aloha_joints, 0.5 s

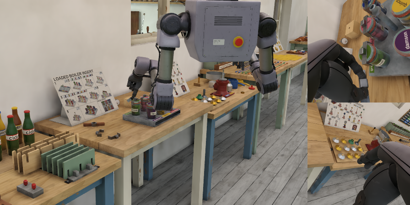R joints 14 19 127 17 -98 11, 496 -329 317, 6 0 -100, 100 0 6, 96, tips 15 -12 123, 26 105 124, 5 106 125, -16 106 122, -40 102 103. L joints -6 4 122 -6 -82 -15, 419 329 173, -3 31 -95, -99 15 8, 5, tips 14 -32 124, 21 -59 125, 5 -45 63, -12 -42 56, -28 -40 51. Torso joints 732. Base. Camera -1563 607 709, 94 -19 -28, -19 -98 2
[-0.098, 0.068, 2.134, -0.109, -1.423, -0.255, 0.05, 0.014, -0.032, 0.124, 0.021, -0.059, 0.125, 0.005, -0.045, 0.063, -0.012, -0.042, 0.056, -0.028, -0.040, 0.051, 0.244, 0.333, 2.209, 0.300, -1.714, 0.199, 1.00, 0.015, -0.012, 0.123, 0.026, 0.105, 0.124, 0.005, 0.106, 0.125, -0.016, 0.106, 0.122, -0.040, 0.102, 0.103, 0.732, 0.000, 0.000, 0.000]

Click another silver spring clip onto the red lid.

[0.272, 0.023, 1.961, 0.156, -1.733, -0.225, 0.00, 0.017, -0.043, 0.121, 0.021, -0.049, 0.121, 0.005, -0.045, 0.063, -0.012, -0.042, 0.056, -0.027, -0.040, 0.051, 0.245, 0.334, 2.208, 0.302, -1.714, 0.200, 1.00, 0.015, -0.012, 0.123, 0.026, 0.105, 0.124, 0.005, 0.106, 0.125, -0.016, 0.106, 0.122, -0.040, 0.102, 0.103, 0.732, 0.000, 0.000, 0.000]
